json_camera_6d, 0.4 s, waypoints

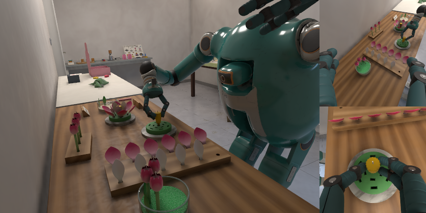R -8 33 876, 21 88 -43, -97 11 -23, 19, tips 0 -18 145, 12 17 147, -12 17 147. L 175 -145 365, -73 39 57, 55 -16 82, 126, tips 0 75 145, 12 -74 147, -12 -74 147. Base. Camera 1159, -6 -95 -31
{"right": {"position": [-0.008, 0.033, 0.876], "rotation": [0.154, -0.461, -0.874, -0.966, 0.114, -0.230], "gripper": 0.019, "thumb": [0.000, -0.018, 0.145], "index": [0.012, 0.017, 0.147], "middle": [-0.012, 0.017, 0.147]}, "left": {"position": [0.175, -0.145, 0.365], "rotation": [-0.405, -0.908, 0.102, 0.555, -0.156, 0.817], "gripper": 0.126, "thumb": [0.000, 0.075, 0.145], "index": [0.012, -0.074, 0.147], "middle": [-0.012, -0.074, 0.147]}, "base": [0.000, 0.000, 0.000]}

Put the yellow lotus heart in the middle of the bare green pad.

{"right": {"position": [-0.008, 0.042, 0.879], "rotation": [0.153, -0.461, -0.874, -0.966, 0.115, -0.230], "gripper": 0.004, "thumb": [0.000, -0.013, 0.143], "index": [0.012, 0.013, 0.145], "middle": [-0.012, 0.013, 0.145]}, "left": {"position": [0.175, -0.145, 0.365], "rotation": [-0.405, -0.908, 0.102, 0.555, -0.156, 0.817], "gripper": 0.126, "thumb": [0.000, 0.075, 0.145], "index": [0.012, -0.074, 0.147], "middle": [-0.012, -0.074, 0.147]}, "base": [0.000, 0.000, 0.000]}
